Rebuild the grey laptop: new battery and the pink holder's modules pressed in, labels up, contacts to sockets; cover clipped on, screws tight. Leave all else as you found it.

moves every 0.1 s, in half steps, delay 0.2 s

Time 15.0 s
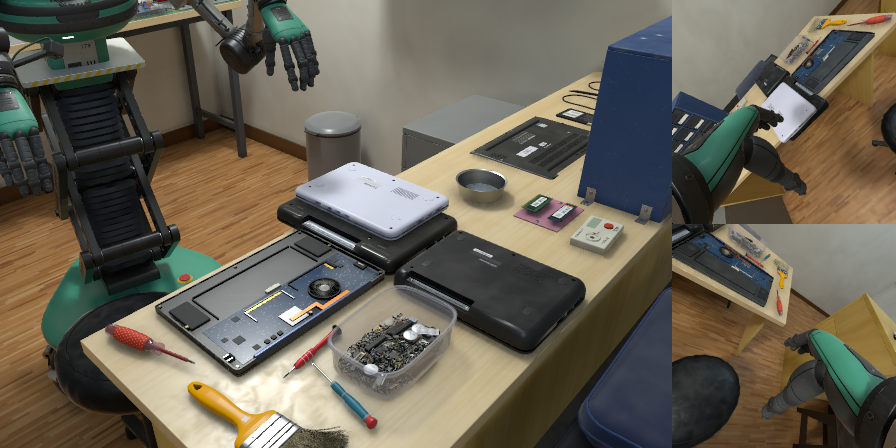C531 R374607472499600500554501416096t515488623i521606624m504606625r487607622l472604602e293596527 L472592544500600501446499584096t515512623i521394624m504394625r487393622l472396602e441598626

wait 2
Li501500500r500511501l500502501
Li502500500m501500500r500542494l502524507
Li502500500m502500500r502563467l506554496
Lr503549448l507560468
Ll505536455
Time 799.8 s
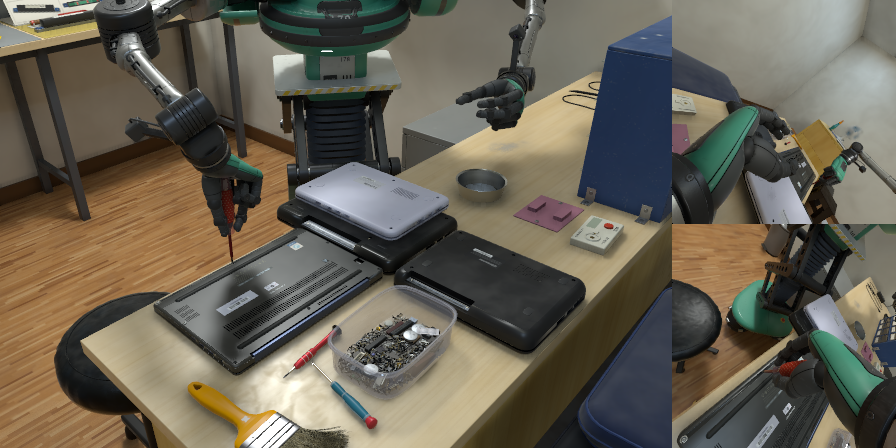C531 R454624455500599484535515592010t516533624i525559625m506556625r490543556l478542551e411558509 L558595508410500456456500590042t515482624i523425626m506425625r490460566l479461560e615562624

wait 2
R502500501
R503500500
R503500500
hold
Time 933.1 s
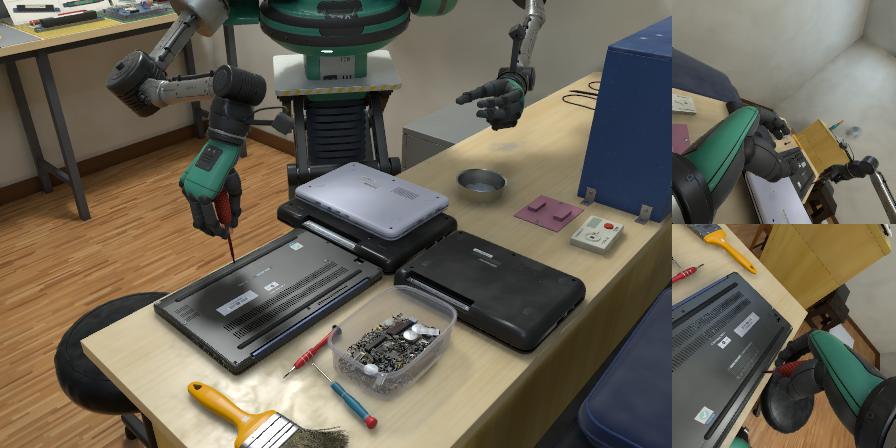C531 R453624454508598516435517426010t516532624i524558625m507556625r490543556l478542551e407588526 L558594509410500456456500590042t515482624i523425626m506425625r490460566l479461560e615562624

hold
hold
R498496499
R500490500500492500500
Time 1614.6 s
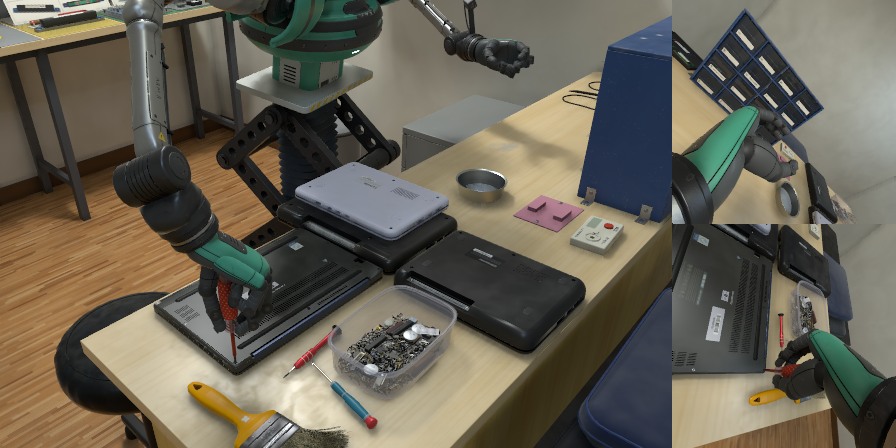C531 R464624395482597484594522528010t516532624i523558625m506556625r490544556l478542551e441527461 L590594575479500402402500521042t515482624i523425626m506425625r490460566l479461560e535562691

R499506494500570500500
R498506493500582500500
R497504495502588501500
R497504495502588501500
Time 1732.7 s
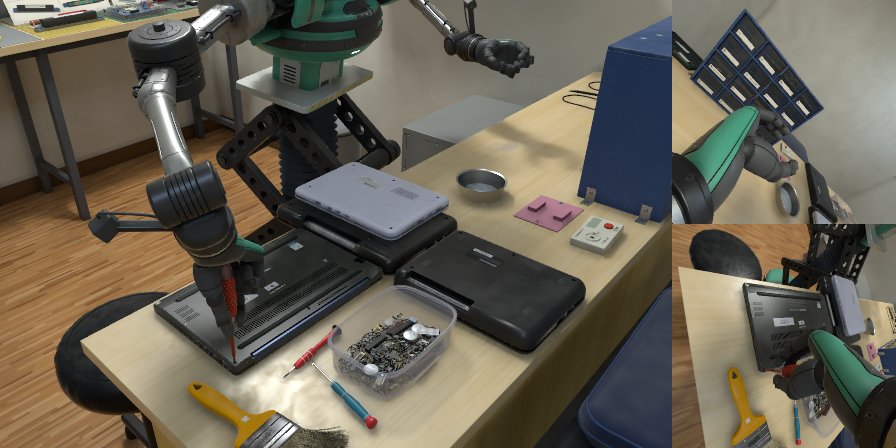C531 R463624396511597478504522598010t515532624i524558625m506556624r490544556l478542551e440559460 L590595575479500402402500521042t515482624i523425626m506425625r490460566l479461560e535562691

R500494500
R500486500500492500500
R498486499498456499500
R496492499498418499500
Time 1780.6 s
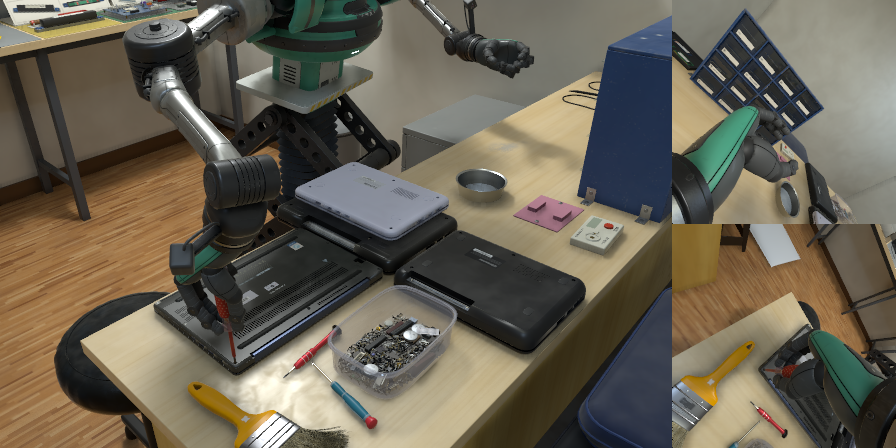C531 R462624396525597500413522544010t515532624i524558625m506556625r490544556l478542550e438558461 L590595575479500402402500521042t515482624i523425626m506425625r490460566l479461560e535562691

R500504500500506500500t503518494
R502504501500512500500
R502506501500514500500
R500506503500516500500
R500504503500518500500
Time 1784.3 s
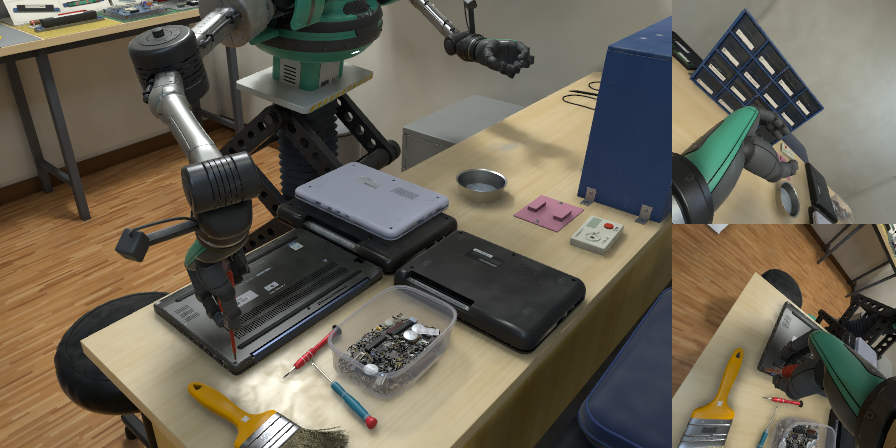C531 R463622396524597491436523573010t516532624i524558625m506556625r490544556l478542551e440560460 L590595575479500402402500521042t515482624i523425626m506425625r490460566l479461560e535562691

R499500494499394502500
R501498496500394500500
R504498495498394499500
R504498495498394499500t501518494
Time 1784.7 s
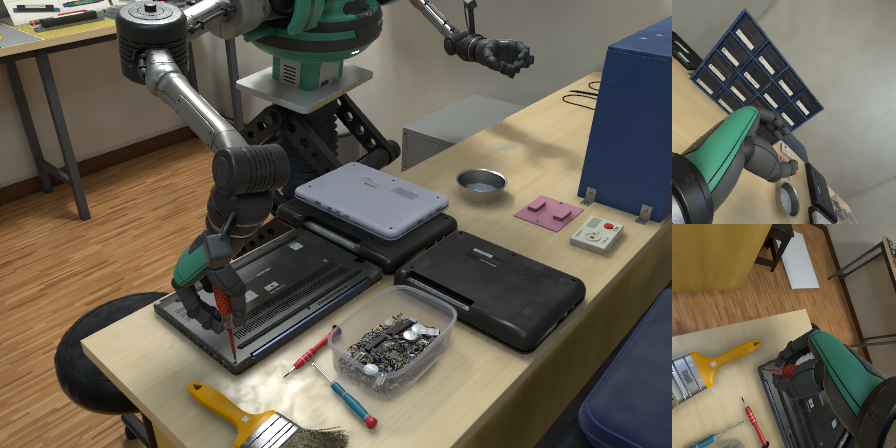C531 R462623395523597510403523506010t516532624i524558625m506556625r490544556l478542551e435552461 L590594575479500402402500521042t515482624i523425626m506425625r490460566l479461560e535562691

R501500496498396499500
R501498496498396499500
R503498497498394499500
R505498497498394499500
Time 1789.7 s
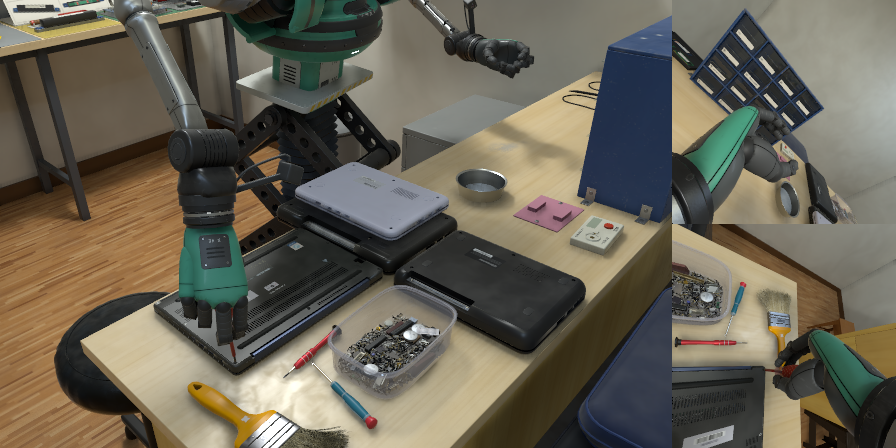C531 R462624394484597519524523406010t516532624i524558625m506556625r490544556l478542551e428525469 L590595575479500402402500521042t515482624i523425626m506425625r490460566l479461560e535562691

R500504500502518501500
R497506500500520500500
R497506500500524500500
R497504500500526500500
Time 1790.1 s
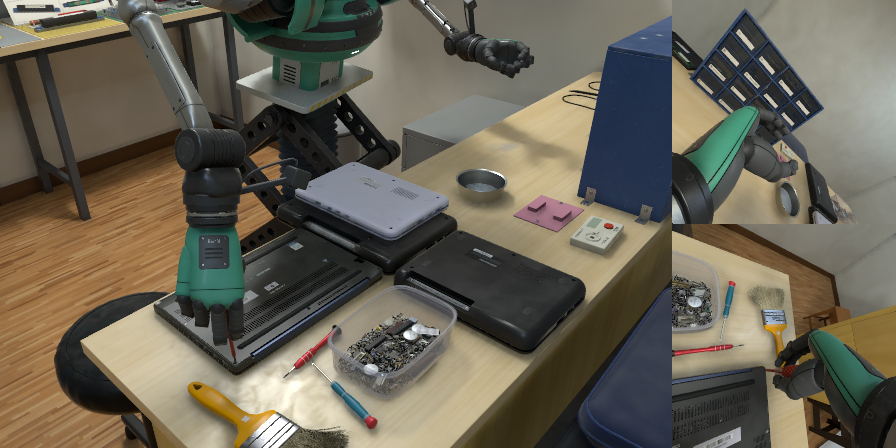C531 R462624394486597521512523403010t515532624i524558625m506556625r490544556l478542550e429525468 L590595575479500402402500521042t515482624i523425626m506425625r490460566l479461560e535562691

R498504499500528500500
R497506500502530501500
R499506502502532501500
R499504502501534498500
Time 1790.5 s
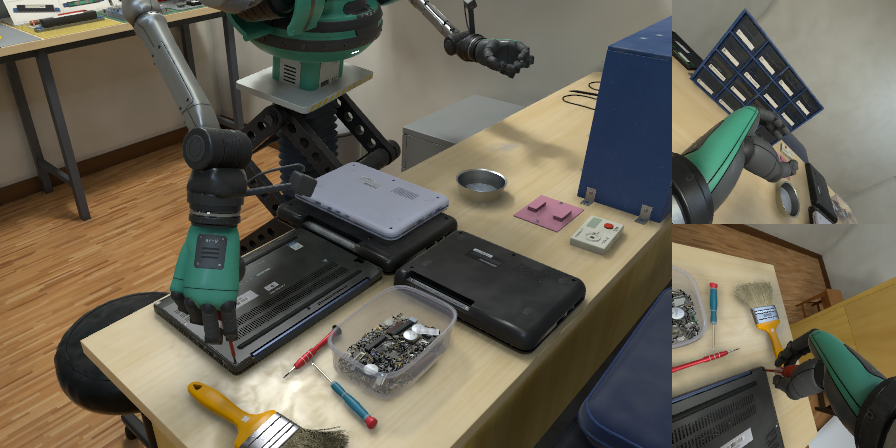C531 R462624394491597523493523403010t515532624i524558625m506556625r490544556l478542551e430525468 L590595575479500402402500521042t515482624i523425626m506425625r490460566l479461560e535562691

R497504500501536498500
R497504500502536501500
R499504502502536501500
R499506502502536501500
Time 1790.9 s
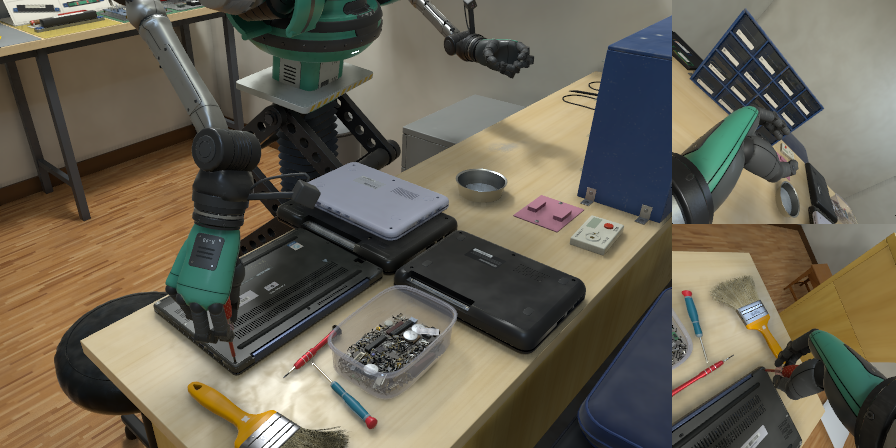C531 R462624394497597525469523408010t515532624i524558625m506556625r490544556l478542551e431526466 L590594575479500402402500521042t515482624i523425626m506425625r490460566l479461560e535562691

R497504500500534500500
R499504502500532500500
R500504500500530500500
R500506500502528501500
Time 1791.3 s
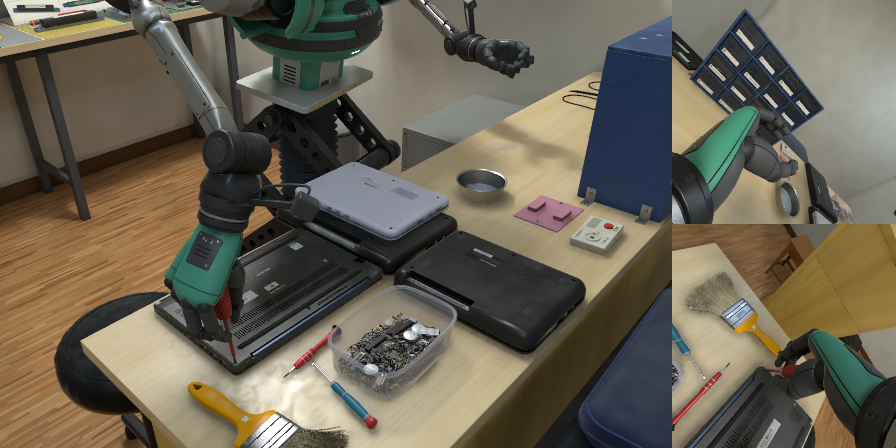C531 R462624394503597525447523418010t515532624i524558625m506556625r490544556l478542551e432528465 L590595575479500402402500521042t515482624i523425626m506425625r490460566l479461560e535562691

R500506500502526501500
R499504502500524500500
R499504502501522498500
R500506500501516498500
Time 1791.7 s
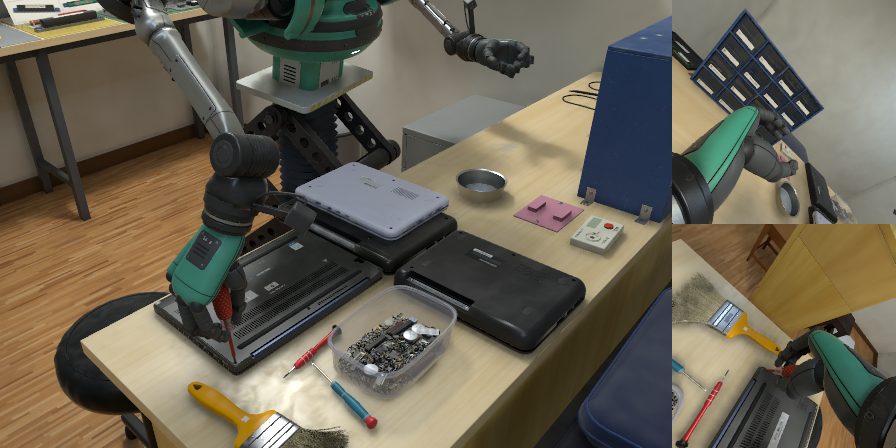C531 R462624395508597524432523431010t515532624i524558625m506556625r490544556l478542551e433532464 L590595575479500402402500521042t515482624i523425626m506425625r490460566l479461560e535562691

R500506500500508500500
hold
hold
hold
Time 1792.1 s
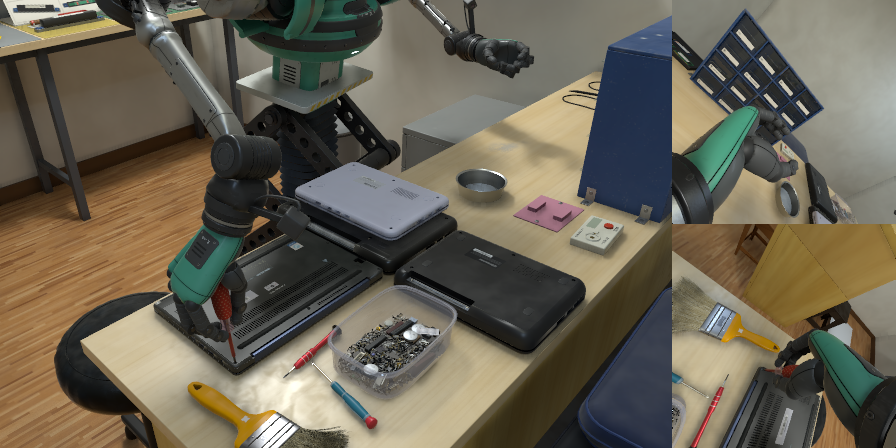C531 R462624395511597523426523437010t515532624i524558625m506556625r490544556l478542551e433533463 L590594575479500402402500521042t515482624i523425626m506425625r490460566l479461560e535562691

R500504500500506500500i498492497
R500504500500512500500
R500506500500516500500
R502506501500518500500
R502504501501518498500
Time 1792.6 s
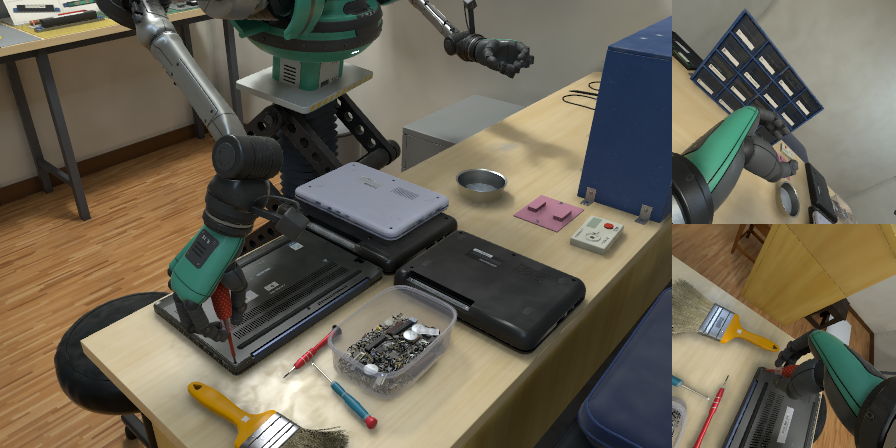C531 R462624395511597523423523440010t515532624i523558625m506556625r490544556l478542551e433534463 L590595575479500402402500521042t515482624i523425626m506425625r490460566l479461560e535562691

R500504500503518500500
R499504502500522500500
R500506503500526500500
R500506503500528500500
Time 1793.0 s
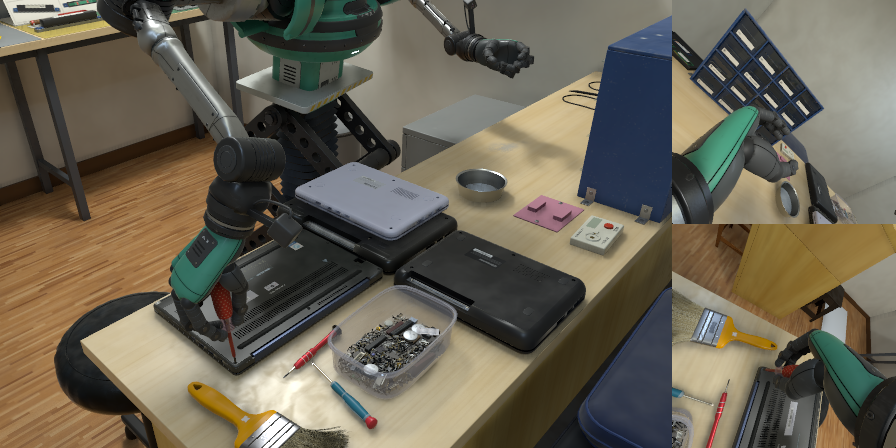C531 R462624395514597522416523451010t515532624i523558625m506557625r490544556l478542551e433536463 L590594575479500402402500521042t515482624i523425626m506425625r490460566l479461560e535562691

R499504502500530500500
R499504502503532500500
R500506503503534500500
R500504503500534500500
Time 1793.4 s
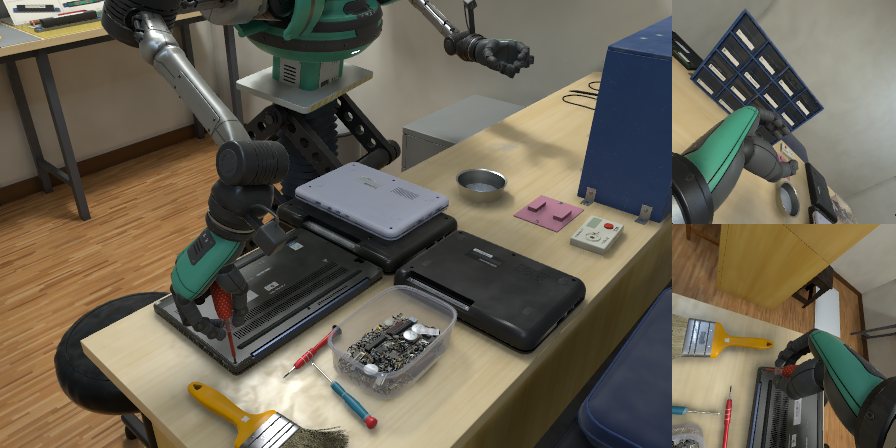C531 R462624395518597517408523468010t515532624i523558625m506556625r490544556l478542551e434540462 L590595575479500402402500521042t515482624i523425626m506425625r490460566l479461560e535562691

R500504503500534500500
R500504503500536500500
R500504503500536500500
R500504503500536500500
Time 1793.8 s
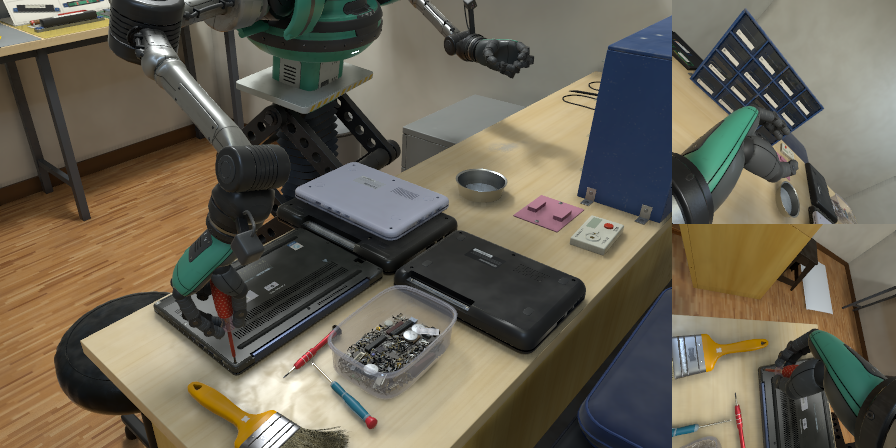C531 R462624395522597513403523492010t515532624i523558625m506557625r490544556l478542551e434546461 L590595575479500402402500521042t515482624i523425626m506425625r490460566l479461560e535562691

R500506503503534500500
R500504503503530500500
R500504503500528500500
R500506503500526500500
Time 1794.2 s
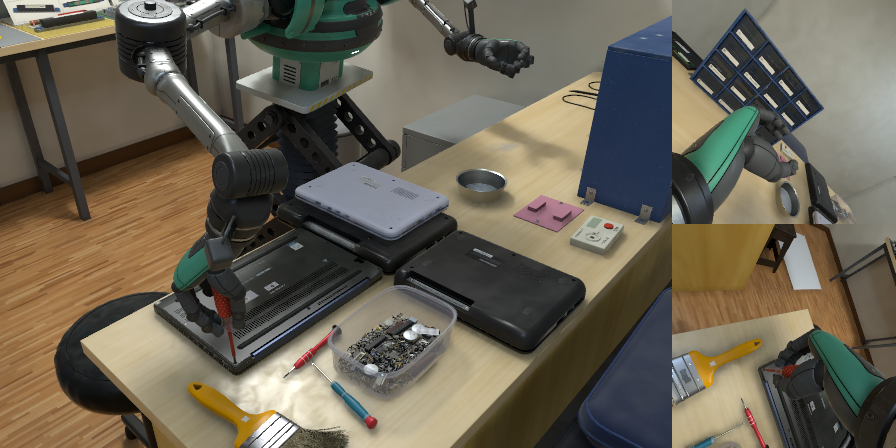C531 R462624396524597507404523514010t515532624i523558625m506556625r490544556l478542551e435553461 L590594575479500402402500521042t515482624i523425626m506425625r490460566l479461560e535562691

R500506503500524500500
R502504501500524500500
R500504500500522500500
hold
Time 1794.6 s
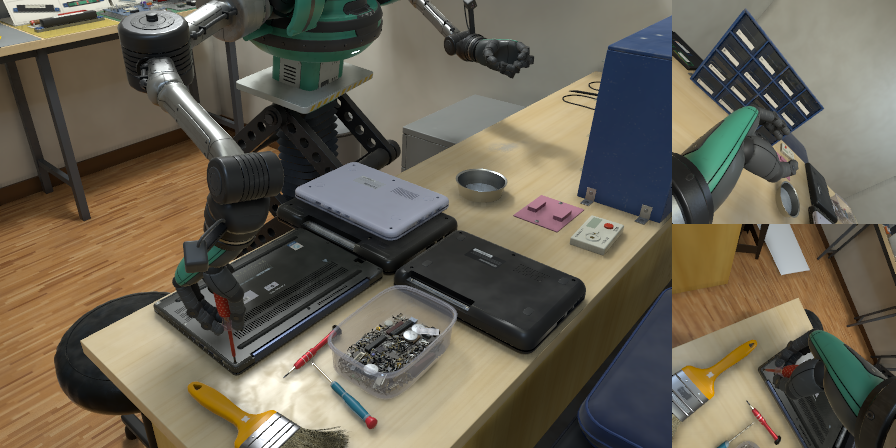C531 R462624396526597502409523535010t515532624i523558625m506556625r490544556l478542550e436556461 L590595575479500402402500521042t515482624i523425626m506425625r490460566l479461560e535562691

hold
hold
R500504500502504501500
R500506500502510501500
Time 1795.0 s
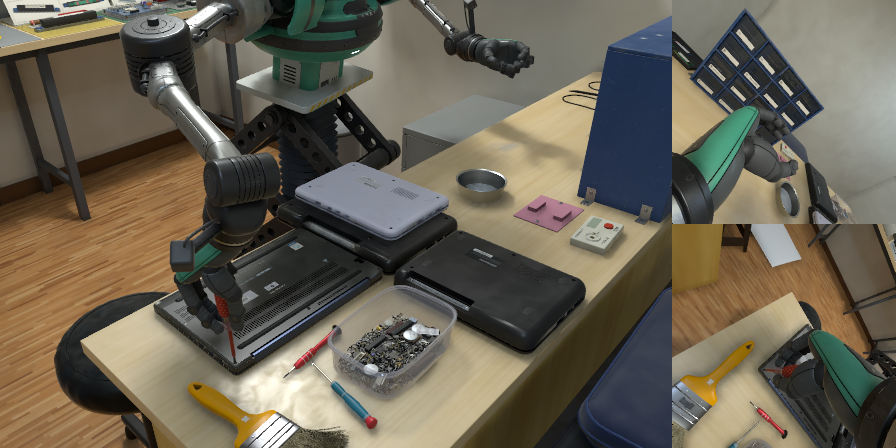C531 R462624396526597499413523543010t515532624i523558625m506556625r490544556l478542550e437557461 L590595575479500402402500521042t515482624i523425626m506425625r490460566l479461560e535562691

R500506500500514500500
R502504501500516500500
R500504500500518500500
R501506498501520498500
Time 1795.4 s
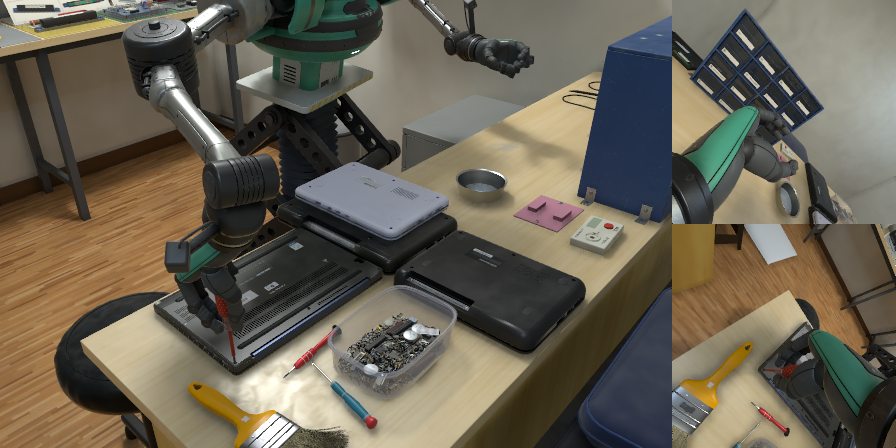C531 R462624396525597498416523548010t515532624i523558625m506556625r490544556l478542550e438558461 L590595575479500402402500521042t515482624i523425626m506425625r490460566l479461560e535562691

R500506500501522498500
R502504501500524500500
R502504501500526500500
R503506500500528500500
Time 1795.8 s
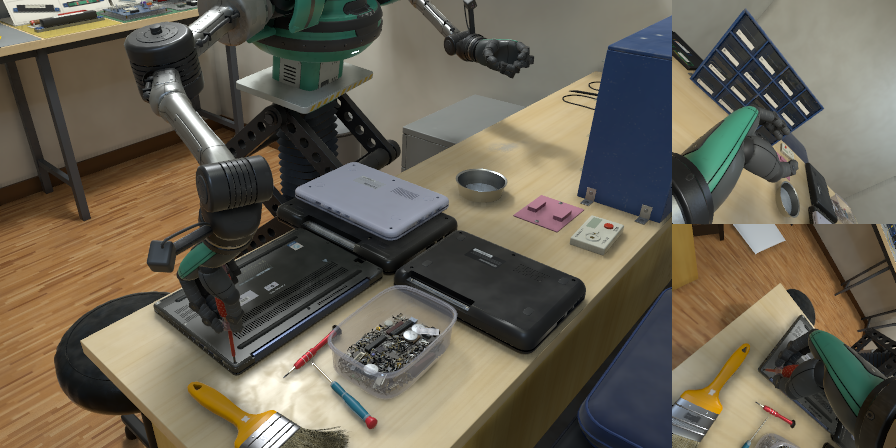C531 R462624396525597495423523560010t515532624i523558625m506556625r490544556l478542550e439560461 L590595575479500402402500521042t515482624i523425626m506425625r490460566l479461560e535562691

R503504500500530500500
R502504501500534500500
R502504501500536500500
R500506500500536500500
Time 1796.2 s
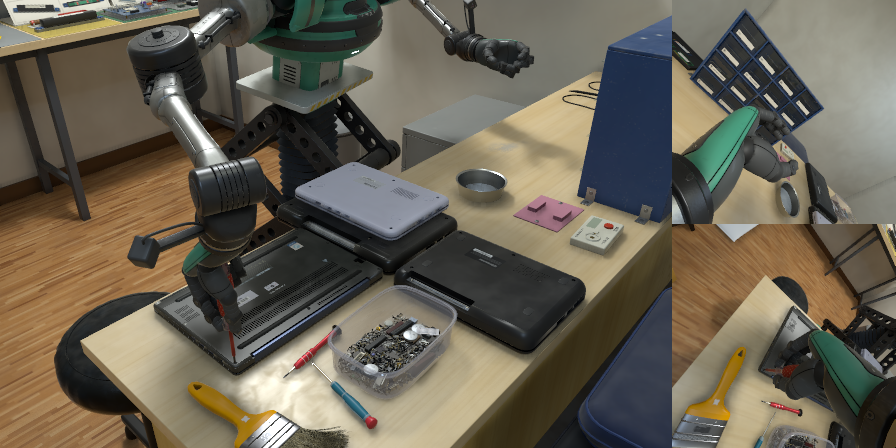C531 R462624397523597490437523574010t515532624i523558625m506557625r490544556l478542550e440561460 L590595575479500402402500521042t515482624i523425626m506425625r490460566l479461560e535562691

R501506498502536501500
R503504500503536500500
R503504500500536500500
R502506501500534500500
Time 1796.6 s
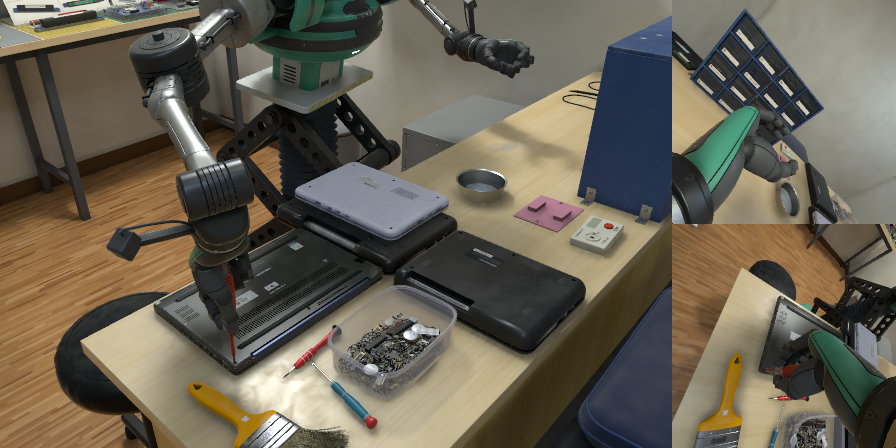C531 R463624397520597484458523588010t515532624i523558625m506557625r490544556l478542551e441562460 L590595575479500402402500521042t515482624i523425626m506425625r490460566l479461560e535562691

R502506501500532500500
R500504500500530500500
R500504500500528500500
R501504498501526498500
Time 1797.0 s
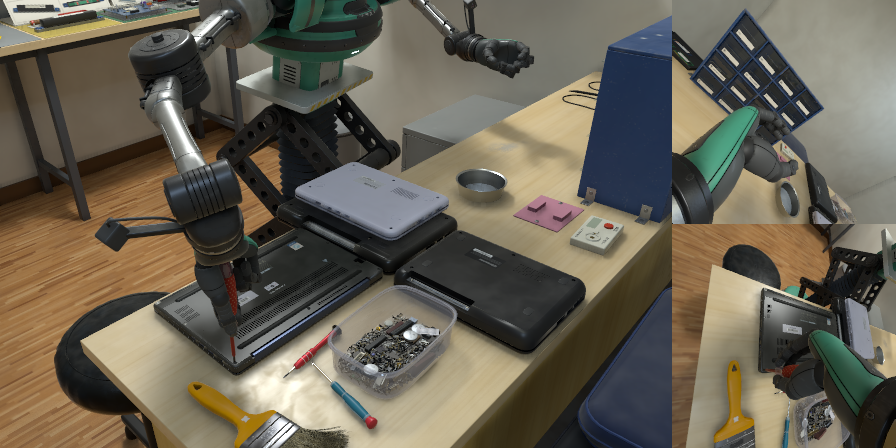C531 R463624397515597480480523595010t515532624i523558625m506556625r490544556l478542550e440562460 L590594575479500402402500521042t515482624i523425626m506425625r490460566l479461560e535562691

R500504500501524498500
R502506501500522500500
R502506501500518500500
hold
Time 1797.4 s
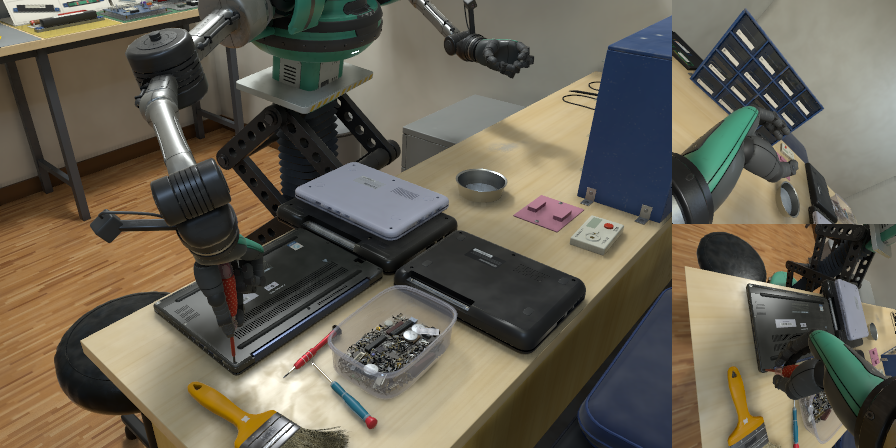C531 R463624397511597477499523597010t515532624i523558625m506556625r490544556l478542550e439562461 L590595575479500402402500521042t515482624i523425626m506425625r490460566l479461560e535562691

Ri499493497m500494497
hold
hold
R498494499
R498484499502494501500
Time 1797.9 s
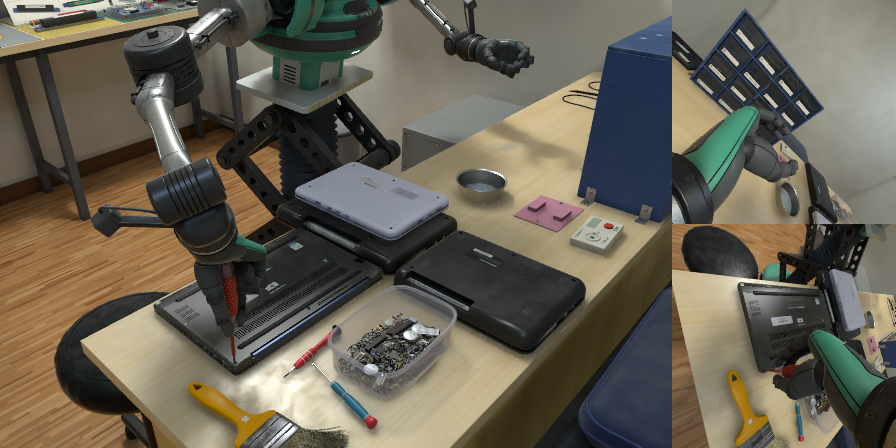C531 R463624397509597476506523597010t515532624i524558625m506556625r490544556l478542550e438561461 L590595575479500402402500521042t515482624i523425626m506425625r490460566l479461560e535562691

R497484497500458500500
R497492497500418500500
R497498497499396502500
R498498496499394502500
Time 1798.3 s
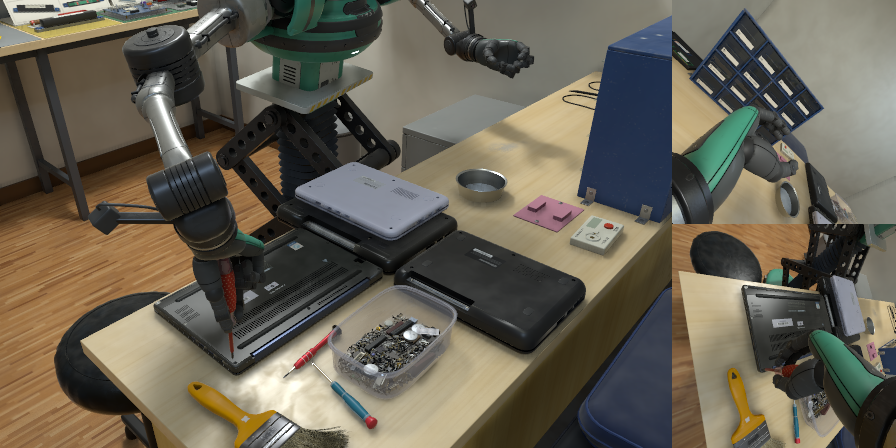C531 R463622396512597478495523597010t516533624i524559625m506557625r490544556l478542551e439561461 L590594575479500402402500521042t515482624i523425626m506425625r490460566l479461560e535562691

R497498495499394502500
R497498495500394500500
R497500495500394500500
R499500494500394500500
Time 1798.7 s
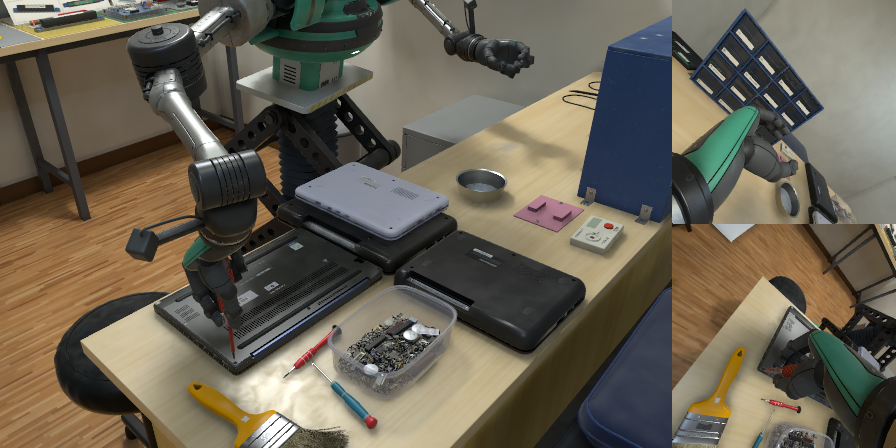C531 R463622396524597492429523567010t516533624i524559625m506557625r490544556l478542551e439559460 L590594575479500402402500521042t515482624i523425626m506425625r490460566l479461560e535562691

R501500493499394502500
R502500494498394499500
R502498494498394499500
R504498495498394499500
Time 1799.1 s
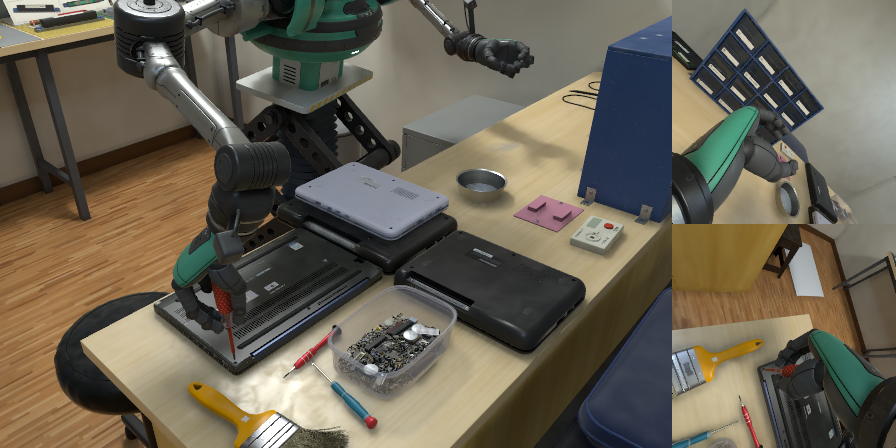C531 R462622395522597512403523498010t516533624i524559625m506557625r490544556l478542551e434548461 L590594575479500402402500521042t515482624i523425626m506425625r490460566l479461560e535562691

R503498497498394499500
R503498497498396499500
R503498497498396499500
R505500497498394499500
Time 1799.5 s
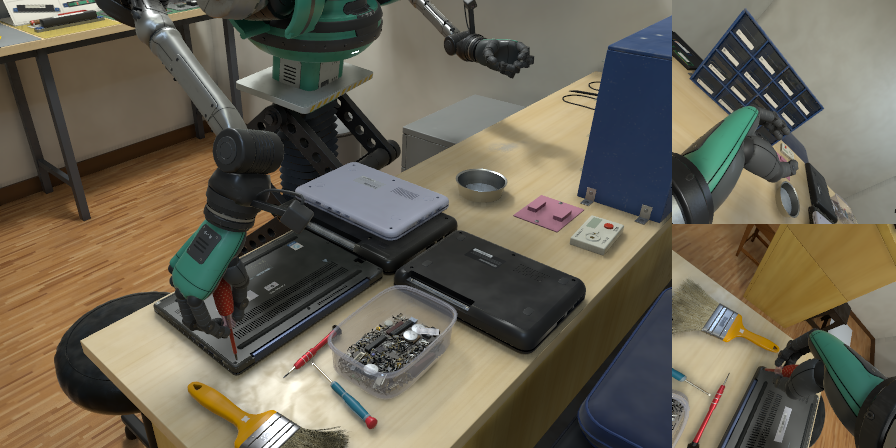C531 R462622395508597524433523430010t516533624i524559625m506557625r490544556l478542551e432531464 L590595575479500402402500521042t515482624i523425626m506425625r490460566l479461560e535562691

R504500498497396497500
R504498498497404497500
R503498500497438497500
R501498498498474499500
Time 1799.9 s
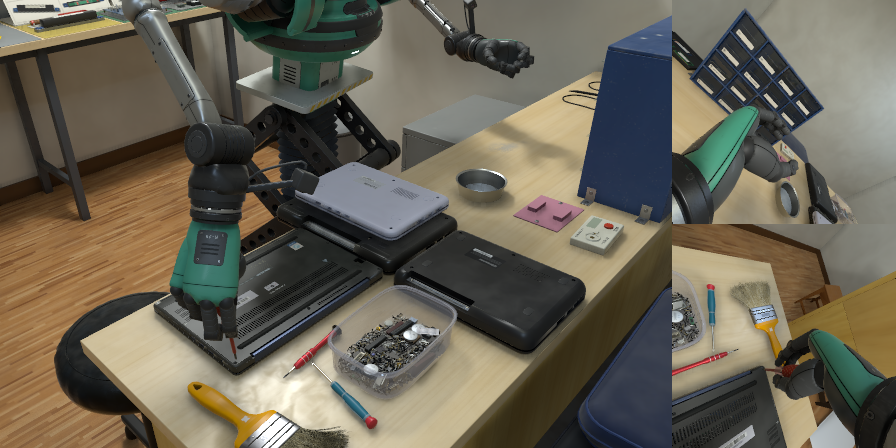C531 R462623394489597523501524403010t516533624i524559625m506557625r490544556l478542551e429524468 L590594575479500402402500521042t515482624i523425626m506425625r490460566l479461560e535562691

hold
hold
R499500502497502500500
R499500504
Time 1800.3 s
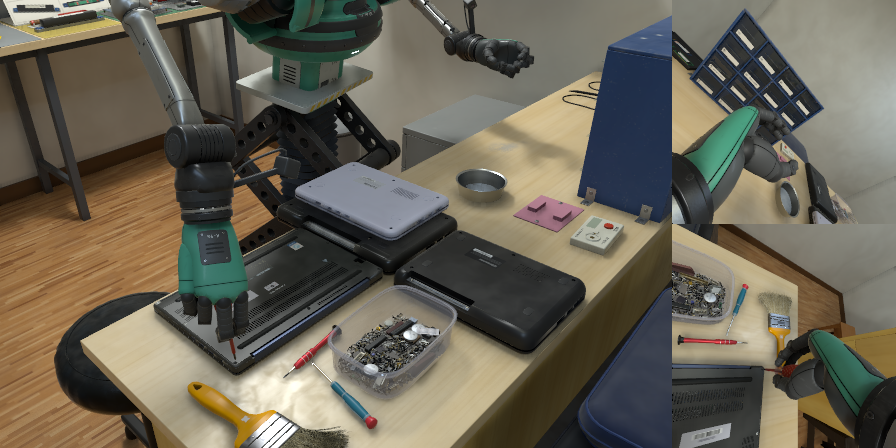C531 R462622394483597519529523407010t516533624i524559625m506557625r490544556l478542551e428524469 L590594575478500402402500522042t515482624i523425626m506425625r490460566l479461560e535562691

R501502506496502499500
R501504506
hold
hold
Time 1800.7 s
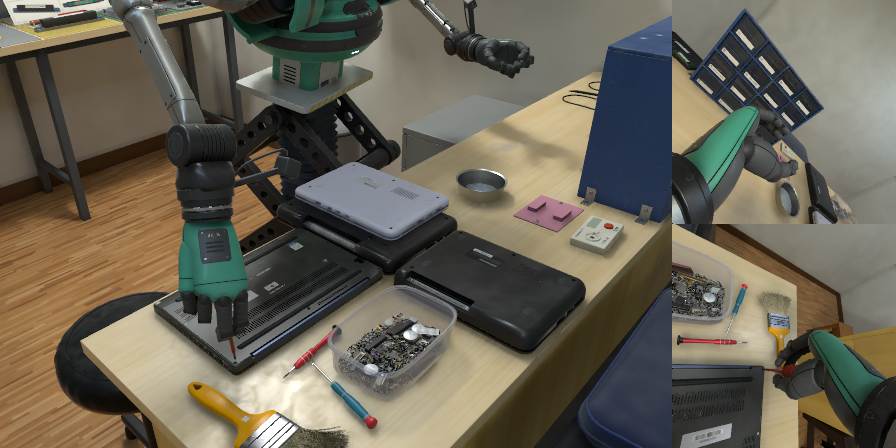C531 R462623394484597517528521406010t516533624i524559625m506557625r490544556l478542551e428523470 L590594575479500402402500521042t515482624i523425626m506425625r490460566l479461560e535562691

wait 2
R500500497
R498502496
R498504499
R500506500
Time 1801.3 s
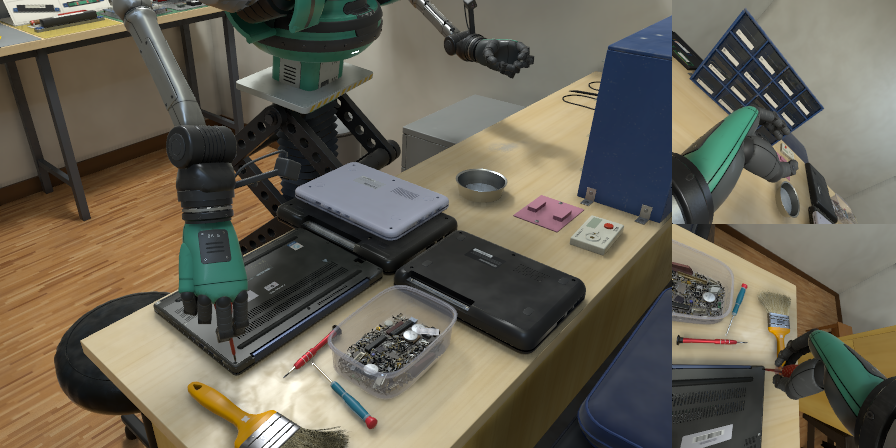C531 R462623394484597516528520406010t516533624i524559625m506557625r490544556l478542551e428523470 L590595575479500402402500521042t515482624i523425626m506425625r490460566l479461560e535562691

hold
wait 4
R500500503
hold
hold
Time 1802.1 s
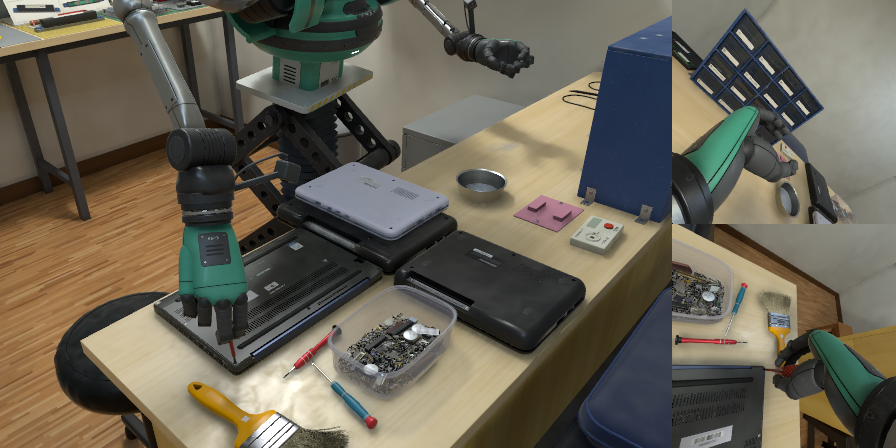C531 R462624394484597516527520406010t516533624i524559625m506557625r490544556l478542550e428523470 L590595575479500402402500521042t515482624i523425626m506425625r490460566l479461560e535562691

hold
R500500500500508500500
R500502500500522500500
R499502502500538500500i499493498
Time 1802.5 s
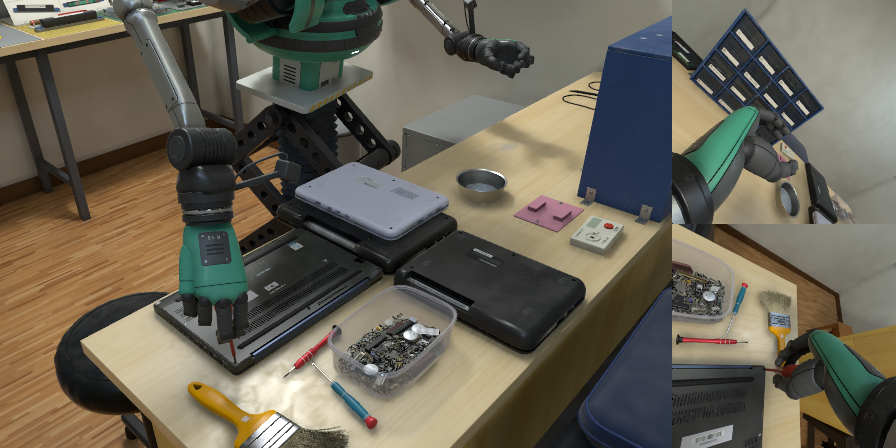C531 R462624395484597516527520406010t516533624i524559625m506557625r490544556l478542551e428523470 L590594575479500402402500521042t515482624i523425626m506425625r490460566l479461560e535562691

R499504502500552500500
R499504502500564500500
R499504502502576501500
R498504499502584501500
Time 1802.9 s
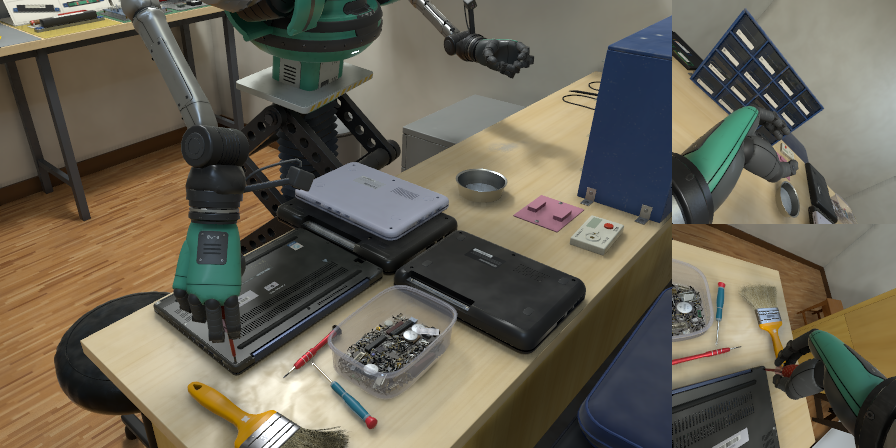C531 R462624395490598520497519402010t516533624i524559625m506557625r490544556l478542550e430523469 L590595575479500402402500521042t515482624i523425626m506425625r490460566l479461560e535562691

R498506499501584498500
R499506502501576498500
R499504502500564500500
R500504500502544501500
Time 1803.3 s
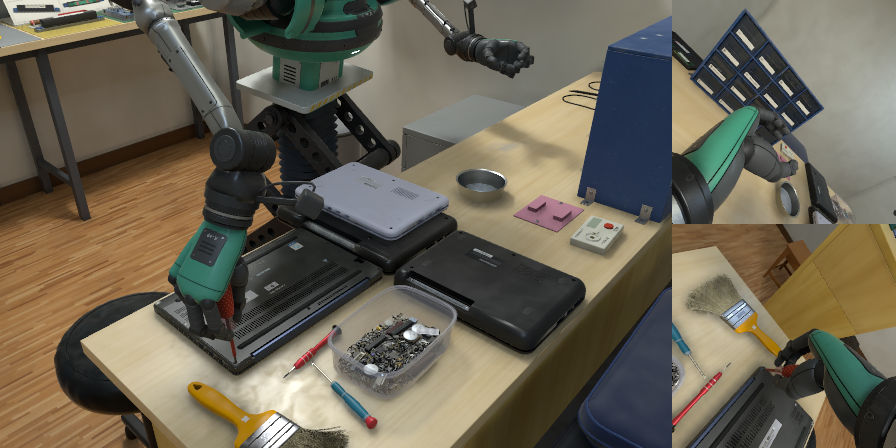C531 R462624395503598522444520420010t516533624i524558625m506557625r490544556l478542550e432527465 L590595575479500402402500521042t515482624i523425626m506425625r490460566l479461560e535562691

R500504500502520501500
R500504500500506500500
hold
hold
